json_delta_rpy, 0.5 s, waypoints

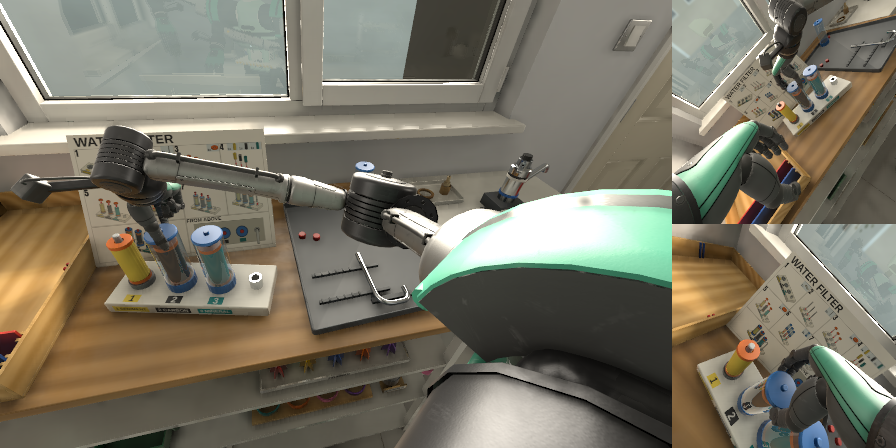R 590 -126 174, 0 1 -100, 95 -31 0, 49, tips 12 15 124, 25 78 126, 7 79 125, -9 40 59, -21 40 53. L 496 154 261, -1 0 -100, -58 81 0, 50, tips 15 -14 124, 21 -79 125, 4 -79 125, -12 -80 122, -27 -82 109. Base. Head -45 37. Camera 93 -62 542, 52 -57 -64, -71 -70 5

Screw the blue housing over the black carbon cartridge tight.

{"right": {"position": {"x": 0.1, "y": -0.1, "z": 0.4}, "rotation": {"roll": 0.1, "pitch": 0.0, "yaw": -11.8}, "grip": 0.34, "thumb": {"thumb_x": 10.9, "thumb_y": 19.1, "thumb_z": -3.2}, "index": {"index_x": -1.8, "index_y": -9.6, "index_z": -1.1}, "middle": {"middle_x": -0.7, "middle_y": -9.9, "middle_z": -2.1}, "ring": {"ring_x": -0.9, "ring_y": 1.4, "ring_z": -2.3}, "little": {"little_x": -0.1, "little_y": 1.1, "little_z": -2.3}}, "left": {"position": {"x": 0.0, "y": 0.1, "z": 0.0}, "thumb": {"thumb_x": 0.1, "thumb_y": 0.2, "thumb_z": 0.0}, "index": {"index_x": 0.0, "index_y": 0.1, "index_z": 0.0}, "middle": {"middle_x": 0.0, "middle_y": -0.6, "middle_z": -0.3}, "little": {"little_x": -0.3, "little_y": -0.6, "little_z": -0.2}}, "base": {"forward": 0.0, "left": 0.1, "turn_left": 0.0}}
